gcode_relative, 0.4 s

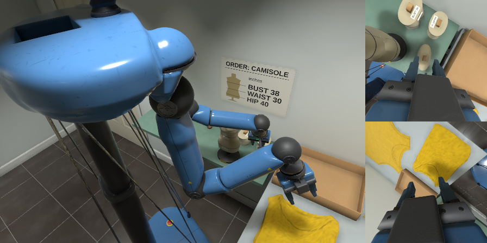R 376 -464 1107, 29 -24 -93, -84 40 -36, 62. L 573 -113 963, 34 25 -91, 61 -79 0, 37. Base. Camera -121 -649 1778, 36 70 -61, 84 -53 -10

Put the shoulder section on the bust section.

T1 G91 G1 X0.2 Y0.0 Z-6.3
T2 G91 G1 X-0.6 Y-0.6 Z-6.5
